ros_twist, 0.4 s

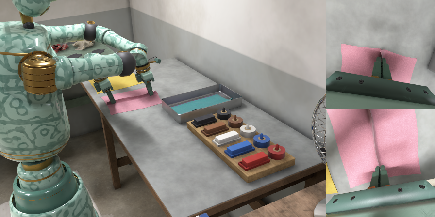R 379 117 18, 26 -3 -96, -7 -100 1, 2. L 565 104 17, 18 -2 -98, -7 -100 1, 2. Base. Camera 46 -1310 689, 34 83 -45, 91 -41 -8

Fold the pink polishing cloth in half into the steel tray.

right_twist: {linear: {x: -0.001, y: -0.002, z: 0.096}, angular: {x: 0.00, y: 0.00, z: 0.00}}
right_gripper: {position: 0.002}
left_twist: {linear: {x: -0.002, y: -0.004, z: 0.090}, angular: {x: 0.00, y: 0.00, z: 0.00}}
left_gripper: {position: 0.002}
cmd_vel: {linear: {x: 0.000, y: 0.000}, angular: {z: 0.000}}
